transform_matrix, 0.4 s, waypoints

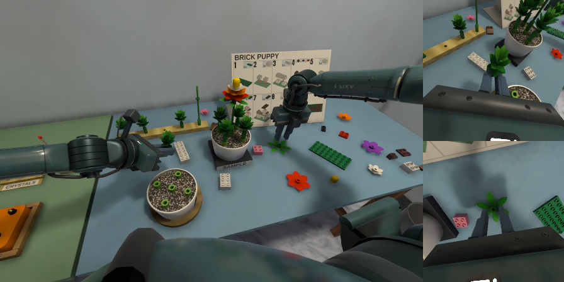R 467 -424 48, 0 0 -100, -16 -99 0, 24. L 473 -22 113, 41 -68 -61, -85 -52 1, 8. Base. Head -19 45. Camera 106 -27 496, 67 -23 -71, -33 -94 0
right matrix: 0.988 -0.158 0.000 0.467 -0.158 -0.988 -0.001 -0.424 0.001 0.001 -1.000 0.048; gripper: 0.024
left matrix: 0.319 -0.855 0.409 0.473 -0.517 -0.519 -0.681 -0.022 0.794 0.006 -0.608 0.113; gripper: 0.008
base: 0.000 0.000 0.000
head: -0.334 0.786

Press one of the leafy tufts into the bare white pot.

left matrix: 0.223 -0.936 0.272 0.405 -0.565 -0.351 -0.747 -0.023 0.794 0.013 -0.607 0.125; gripper: 0.000
